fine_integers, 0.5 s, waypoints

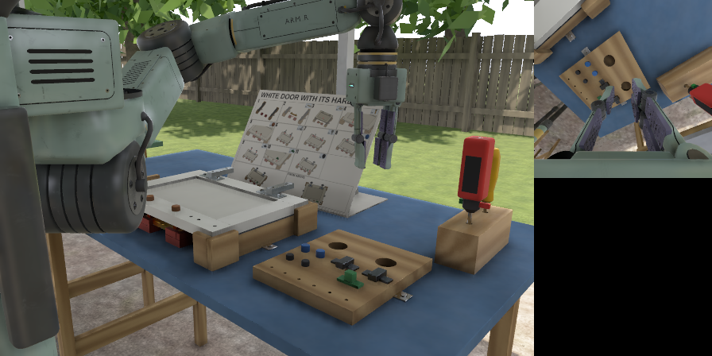R 681 -88 195, 0 0 -100, 84 -54 0, 28. Base. Camera 12 -501 360, 69 68 -26, 70 -71 0
68094,-8774,19460,27523,15117,8,2773,0,0,0

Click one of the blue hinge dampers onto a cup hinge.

60354,-1593,10808,22252,22282,-41,2773,3,-2,0
